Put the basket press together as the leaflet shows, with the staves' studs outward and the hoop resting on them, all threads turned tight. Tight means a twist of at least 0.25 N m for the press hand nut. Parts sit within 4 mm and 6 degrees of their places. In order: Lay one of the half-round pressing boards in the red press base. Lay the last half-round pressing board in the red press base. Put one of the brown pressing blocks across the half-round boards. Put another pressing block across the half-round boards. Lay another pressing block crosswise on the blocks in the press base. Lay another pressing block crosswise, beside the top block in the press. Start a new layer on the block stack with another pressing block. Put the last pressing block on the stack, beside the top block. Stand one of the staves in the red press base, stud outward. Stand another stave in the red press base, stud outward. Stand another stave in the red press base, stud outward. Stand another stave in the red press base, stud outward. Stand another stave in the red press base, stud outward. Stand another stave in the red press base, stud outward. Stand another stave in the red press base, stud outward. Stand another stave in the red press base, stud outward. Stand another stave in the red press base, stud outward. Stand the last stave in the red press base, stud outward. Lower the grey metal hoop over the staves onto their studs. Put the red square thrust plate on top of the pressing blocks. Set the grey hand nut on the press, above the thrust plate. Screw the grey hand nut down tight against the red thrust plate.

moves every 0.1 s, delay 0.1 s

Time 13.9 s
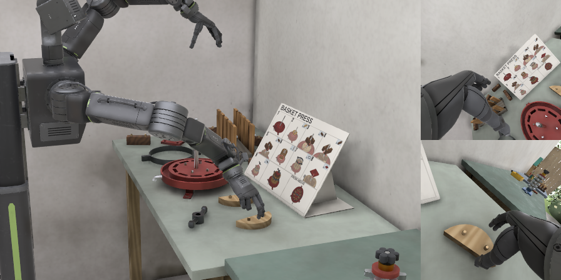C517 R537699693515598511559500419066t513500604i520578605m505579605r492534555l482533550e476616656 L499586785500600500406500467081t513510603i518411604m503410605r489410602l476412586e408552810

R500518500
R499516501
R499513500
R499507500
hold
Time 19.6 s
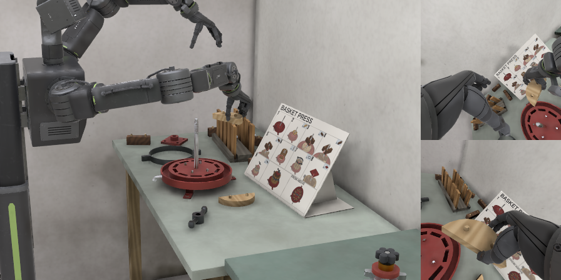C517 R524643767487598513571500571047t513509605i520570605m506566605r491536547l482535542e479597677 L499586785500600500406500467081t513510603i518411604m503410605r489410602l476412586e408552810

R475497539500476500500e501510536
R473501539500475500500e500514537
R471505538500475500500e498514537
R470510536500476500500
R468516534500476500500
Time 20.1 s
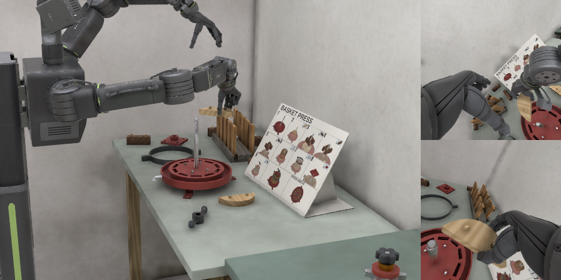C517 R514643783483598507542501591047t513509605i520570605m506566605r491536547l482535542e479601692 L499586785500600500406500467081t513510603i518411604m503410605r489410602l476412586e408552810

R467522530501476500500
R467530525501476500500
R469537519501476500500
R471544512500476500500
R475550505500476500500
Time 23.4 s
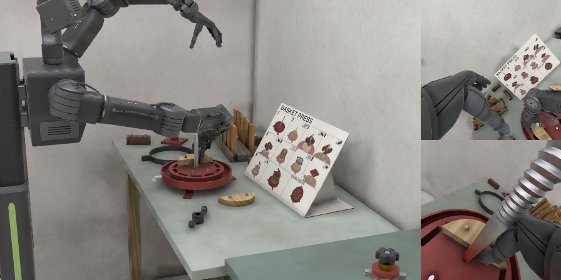C517 R493689791479597492466501594047t513509605i520570605m506566605r491536547l482535542e471632713 L499586786500600500406500467081t513510603i518411604m503410605r489410602l476412586e408552810

R498505499
R498505498
R498504499
R499504499
hold
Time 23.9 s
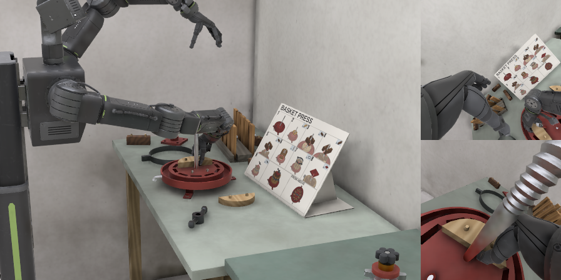C517 R492691791479597492466501594047t513509605i520570605m506566605r491536547l482535542e470633715 L499586786500600500406500467081t513510603i518411604m503410605r489410602l476412586e408552810

hold
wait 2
Lr500501500
Li501500500m501500500r500517501l501507503
Li502500500r501544490l503531505
Lm502500500r502552464l506551488
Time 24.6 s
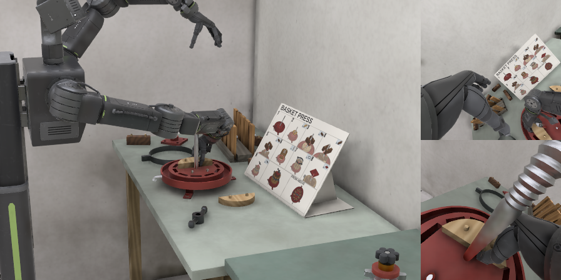C517 R493692791479597492466501594047t513509605i520570605m506566605r491536547l482535542e469633715 L499586786500600500406500467081t513510603i518411604m504410605r490422603l477418588e408552810

Lr502535457l505544464
Ll504520461
Ll500502478
Ll500499493
Rt502519498i498490499m499492499 Lr500499496l500500498
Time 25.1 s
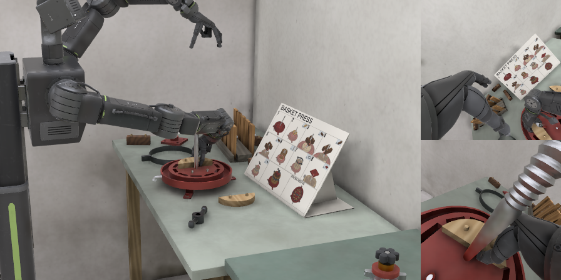C517 R493692791479597492466501594047t513509605i520570605m506566605r491536547l482535542e469633715 L499586786500600500406500467081t513511603i520411604m506411605r492467559l482467552e408552810

Rt500506500i499497500m500497500
Rt500499500i500501500m500501500
Rt500499500i501501500
R498500498t500499500i501502500m500502500
Rt500498500i500502500m500502500
Rt500495500i500505500m500507500r500499501l500500501
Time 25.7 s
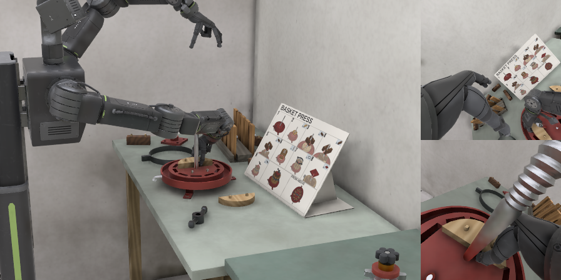C517 R493692791479597492466501594052t513506605i521572605m506568606r491536547l482535542e469633715 L499586786500600500406500467081t513511603i520411604m506411605r492466556l482467550e408552810

Rt500497500i500504500l500499503
R499499499i500501500r500499505l501498505
Rt499501500r500499504l500499503
R499498499l500500501
R498493499r500500502l500500501
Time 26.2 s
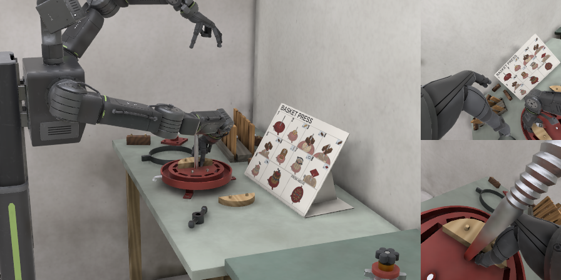C517 R493692791479597492466501594059t513503605i520575605m506575606r491534551l481533547e469633715 L499586786500600500406500467081t513511603i520411604m506411605r492466556l482467550e408552810

R498488499
R500481497500501500500r500500502
R503477494501503500500r500500502l501500501e510487486 L499500498
R510471486502506500500l501500501 L500504496500501500500
R517468476502509499500l500500501 L502510492501503500500
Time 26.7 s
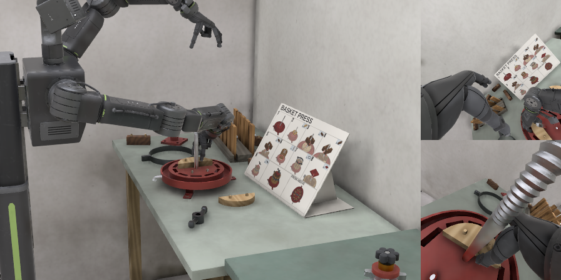C517 R493687790479597492467501594059t512504605i520575605m506575606r491534554l482533548e471631713 L499586786500600500406500467081t513511603i520411604m506411605r492466556l482467550e408552810

R524466464503513499500r500500501l500500501 L505519486502506500500
R529466455504516499500l500500501 L508528480503509501500
R530469447505518499500 L511539473504514501500
R530471443505520499500l501500501e507486431 L513547468505518501500
R527474440505521498500e502486430 L514552466505521500500e529524498
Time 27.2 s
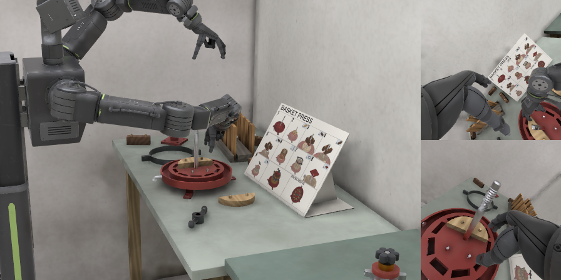C517 R504673775480598502488496599059t512504605i520575605m506575606r491534555l482533549e479625692 L502597779499600504402500478081t513511603i520411604m506411605r492466556l482467550e412554809

R524476439505522498500e497486431 L513553466506522500500e529525496
R520478438505522498500e491488432 L513552467506523500500e529526494
R517479437504522497500 L512550468506523500500
R514480436504523497500 L511548470506523499500
R511481436504523496500 L511547472506523498500
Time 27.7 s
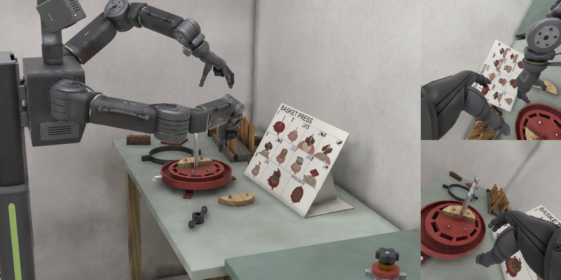C517 R515664750486598514519489598059t512504605i520575605m506575606r491534555l482533550e477619662 L509618765500599513400499510081t513511603i520411604m506411605r492466556l482467550e423563807

R508482435504523496500 L510546473506523498500e525535496
R505482435504522496500 L510546474506523498500e524536495
R501483434503522496500 L509546474505523497500e523536493
R497484433503521496500 L509546475505524497500e521533490
R493486433502520496500 L509546475505524496500
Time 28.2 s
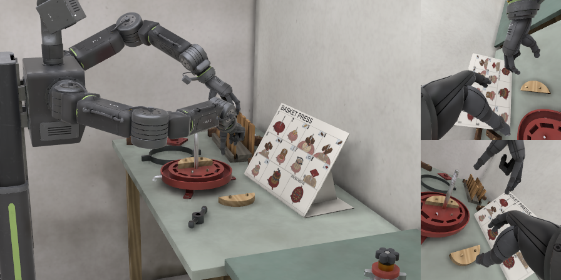C517 R518657723498597523549481585059t512504605i520575605m506575606r491534555l482533550e465615636 L514638754508598520409499542081t513511603i520411604m506411605r492466556l482467550e433576804

R490487433502519496500 L509546476505523496500
R486490434501518496500 L509549477505523495500
R484493437501516497500 L508550477505523495500
R485498451501511498500 L508552478504523495500e515551490
R488501467500507499500 L508554478504523494500e513563492
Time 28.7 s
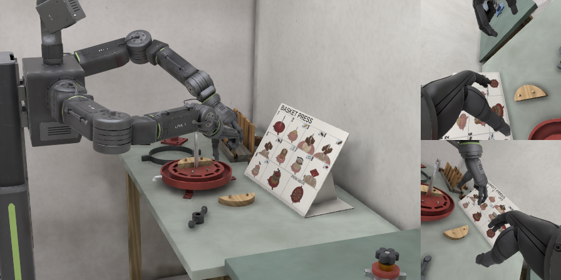C517 R515652695510596525568475569059t512504605i520575605m506575606r491534555l482533550e444612617 L519658744521595523428499569081t513511603i520411604m506411605r492466556l482467550e440590800

R493503483500504499500e488500493 L508558480503523494500e509573492
R496503493 L508560481503522494500e505577488
L506559485503520494500e500573485
L504556488502517495500e495566483
L502548493502514496500e493556482
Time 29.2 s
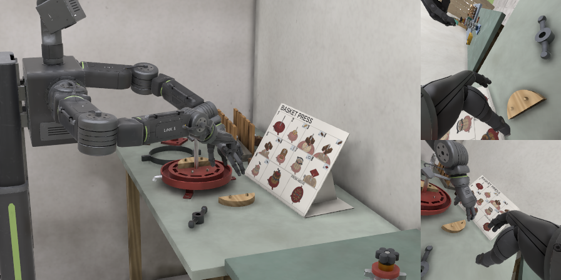C517 R513654688513596524571474566059t512504605i520575605m506575606r491534555l482533550e436612612 L523681736534592519453500588081t513511603i520411604m506411605r492466556l482467550e444618796

L500540496501510497500e492544484
L499529500501506498500e493531488
L498520500e494521491
L499511501500501499500
hold
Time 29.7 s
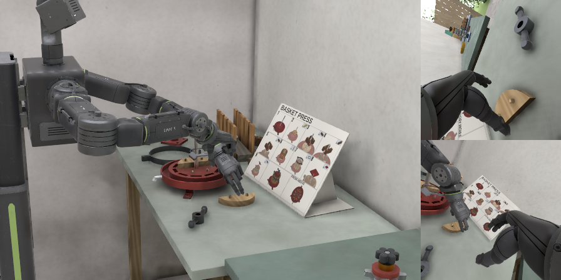C517 R513654688512596524571474566059t512504605i520575605m506575606r491534555l482533550e436612612 L524695734539591516464499593081t513511603i520411604m506411605r492466556l482467550e441635791

hold
hold
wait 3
R498500502 L497498501
L496498501
hold
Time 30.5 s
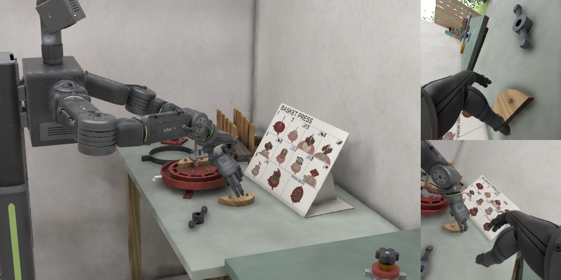C517 R513654688512596524571474566059t512504605i520575605m506575606r491534555l482533550e436612612 L524696734539591516464500593081t513511603i520411604m506411605r492466556l482467550e441636790

hold
hold
L499502500t500497501i500505501m500503500
L500506501t500492501i500508501m500508500
L500512501t500490501m500505500
L500516501t500495500i500505500m500505500
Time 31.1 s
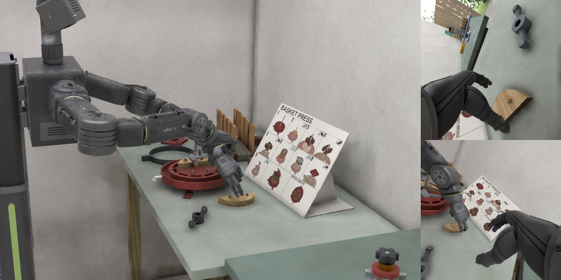C517 R513654689512596524571474566059t512504605i520575605m506575606r491534555l482533550e436612612 L524697734539591516464500593079t513507604i520416605m505414605r492466556l482467550e441637790

L500519500i500501500m500501500
L499520500t500489501i500506501m500507500r500500499l500500499
L498517501t500499500i500501500m500502500r500500499l501500500
L498512501t500492500i500503500m500503500
Lt500504499i500498499m500499500r500500501
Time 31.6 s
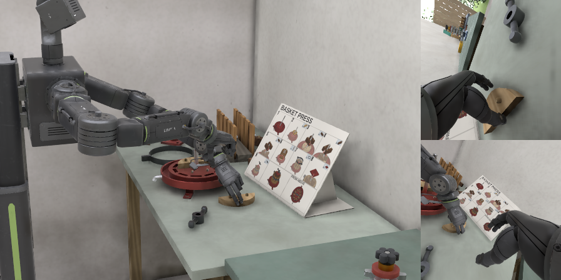C517 R513654689512596524571474566059t512504605i520575605m506575606r491534555l482533550e436612612 L524705734539591515464500593061t513496605i520423606m505421605r492466555l482467550e439641785

Lm499500500
Lm500499500
L498499500t500502500m501500500
Lm501500500
hold
Lt500494500i500507500m499505500
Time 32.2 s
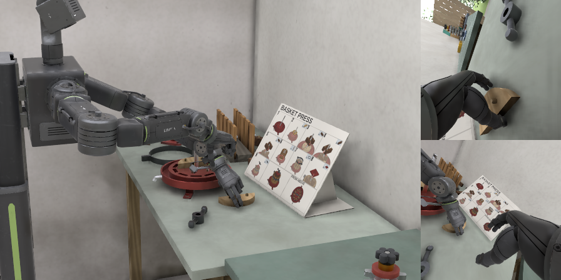C517 R513654689512596524571474566059t512504605i520575605m506575606r491534555l482533550e436612612 L524707734539591515464500593066t513500604i520421605m506421605r492466556l483467550e439642784

hold
Lt500494500i500506500m500505500
Lt500495500i500506500m500505500
Lt500495500i500506500m500505500
Lt500495500i500506500m500505500
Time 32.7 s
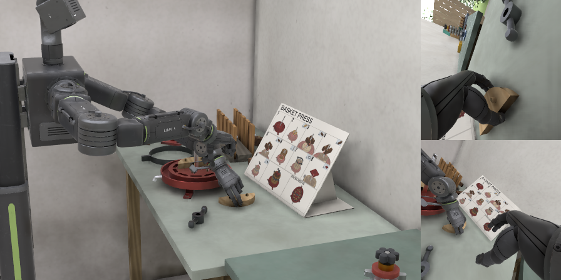C517 R513654689512596524571474566059t512504605i520575605m506575606r491534555l482533550e436612612 L524707734539591515464500593051t513493604i520431605m505428605r492466556l483467550e439642784

Lt500499500i500500501m500501500
Lt500491500i500503500m500504499r500500499l500500499
Lt501481498i500508499m500508498r500500497l500500498
Lt501475496i499511498m500511498
L498496501t501477496r500500497l500500498
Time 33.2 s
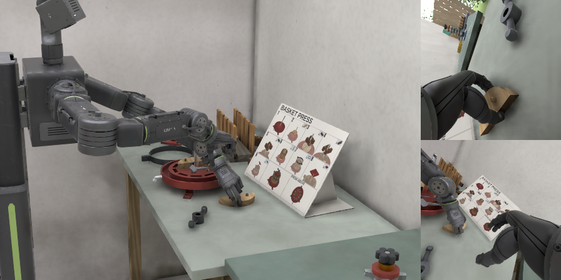C517 R513654689512596524571474566059t512504605i520575605m506575606r491534555l482533550e436612612 L524707734539591515464500593047t513491604i520433605m505429605r492466554l483467549e439642784

L498491501t501476496i499512499m500513498l500500498
L496482502r500500498
L493471503i499512498r500500498l501500498
L486460506e501486536
L475453511m499512497r500500498l500500498
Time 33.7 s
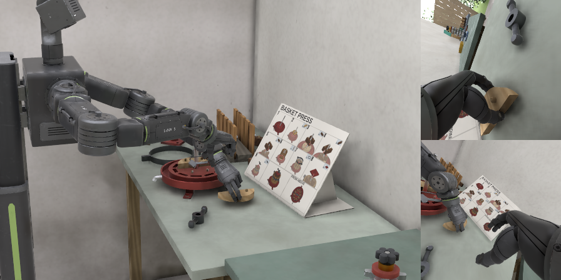C517 R513654689512596524571474566059t512504605i520575605m506575606r491534555l482533550e436612612 L523701734539591516464500593046t513491605i520434605m506430605r492467551l483467546e440640788

L464451518499500500500
L454453523
L449460529t502476495r500499498l500499499
L446467534
R499499501 L448477541
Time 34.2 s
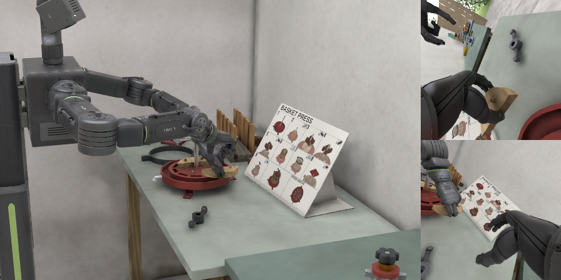C517 R513654689512596524571474566059t512504605i520575605m506575606r491534555l482533550e436612612 L508682742540590515464501593046t513491605i520434605m505430605r492466548l482466544e436633811

L451489549
L460503555r499499499l500499499e462496550
L472517559
L483522550
L492519534
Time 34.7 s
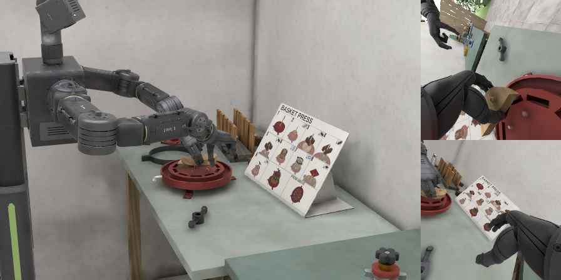C517 R513654689512596524571474566059t512504605i520575605m506575606r491534555l482533550e436612612 L492680760540590515464501593046t514491604i520434605m505430605r491465547l482465543e421631834

L496511517
hold
L499503501t500476496r500499500
L499504500
L499505500
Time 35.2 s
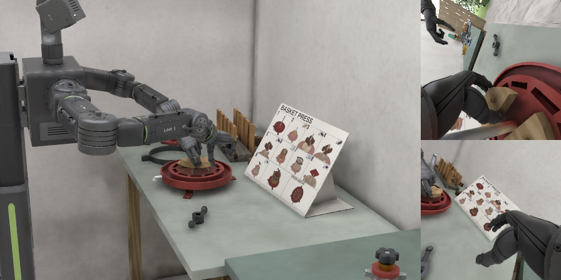C517 R513654689512596524571474566059t512504605i520575605m506575606r491534555l482533550e436612612 L490686769539591515464500593046t514491604i520434605m505430605r491464547l482465543e416632838

hold
hold
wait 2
L498500501501501499500
L498501503501502498500
L497502504502503497500
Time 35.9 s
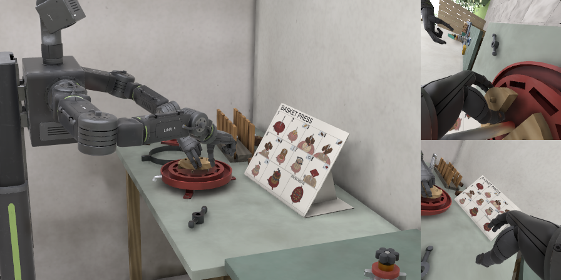C517 R513654689512596524571474566059t512504605i520575605m506575606r491534555l482533550e436612612 L490687769540591515464500593046t513491604i520434605m505430605r491464547l482465543e416633838

L497503504502504497500
L497503503502504497500
L497504502
L498505502500501499500
L498505501
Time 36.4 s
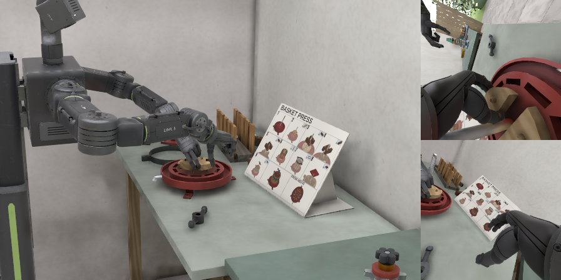C517 R513654689512596524571474566059t512504605i520575605m506575606r491534555l482533550e436612612 L490688770543589515469499595046t513491604i520434605m505430605r491464547l482465543e415633839

L499505501
L499505500
L499505500
L499505500
L499504501
